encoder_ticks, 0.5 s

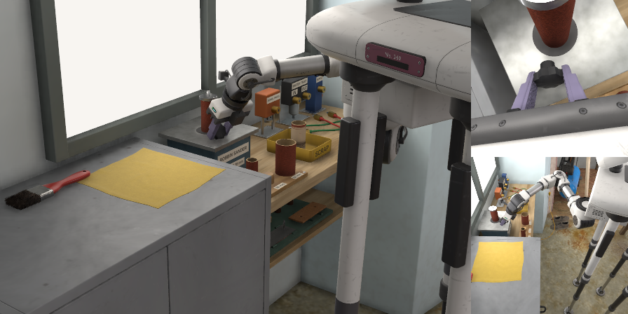R joints 53 102 -86 125 -108 75 -110, 742 82 142, 53 5 -85, 11 -99 1, 38. Torso joints 569. Base. Camera -844 1050 815, 78 -50 -37, -54 -84 0
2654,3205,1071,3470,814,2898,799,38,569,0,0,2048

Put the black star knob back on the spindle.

2659,3245,1140,3446,893,2924,766,29,569,0,0,2048
